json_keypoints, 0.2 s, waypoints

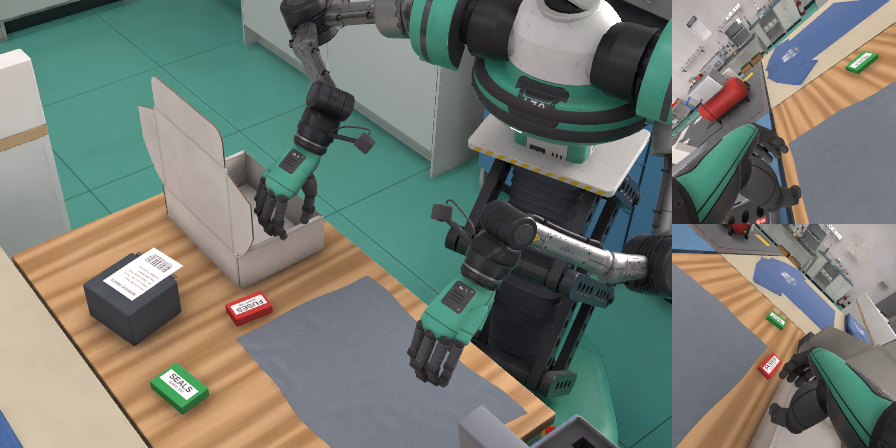R 417 -290 138, -1 0 -100, 98 -21 -1, 40, tips 16 22 124, 21 76 125, 4 79 125, -12 78 122, -27 80 109. L 567 76 160, 0 0 -100, -98 22 0, 50, tips 15 -15 125, 21 -79 126, 4 -79 125, -12 -79 122, -27 -83 109. Base. Camera 1397 463 1144, -64 -44 -63, -56 83 0
{"right": {"points": [418.2, -290.7, 257.7, 388.0, -284.1, 137.9, 446.6, -296.8, 137.4], "thumb": [15.5, 22.3, 123.7], "index": [20.9, 75.7, 125.2], "middle": [4.0, 78.8, 124.9], "ring": [-12.4, 78.0, 121.7], "little": [-27.2, 80.0, 109.2]}, "left": {"points": [566.9, 75.6, 279.7, 533.0, 83.2, 159.6, 601.0, 68.2, 159.7], "thumb": [15.1, -14.6, 124.5], "index": [21.0, -79.3, 125.6], "middle": [4.1, -79.1, 125.4], "ring": [-12.4, -79.0, 121.6], "little": [-27.4, -83.1, 109.3]}, "base": [0.0, 0.0, 0.000]}

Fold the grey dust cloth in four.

{"right": {"points": [436.5, -260.4, 257.3, 406.5, -251.7, 137.4, 466.5, -267.4, 137.3], "thumb": [14.5, 16.3, 123.7], "index": [21.0, 76.7, 125.2], "middle": [4.0, 76.5, 125.4], "ring": [-12.5, 77.3, 121.7], "little": [-27.3, 79.1, 109.3]}, "left": {"points": [571.8, 81.0, 271.3, 543.2, 88.1, 151.1, 601.8, 72.4, 151.5], "thumb": [15.1, -16.6, 124.5], "index": [21.0, -77.3, 125.6], "middle": [4.1, -77.1, 125.4], "ring": [-12.4, -77.1, 121.6], "little": [-27.4, -81.1, 109.3]}}
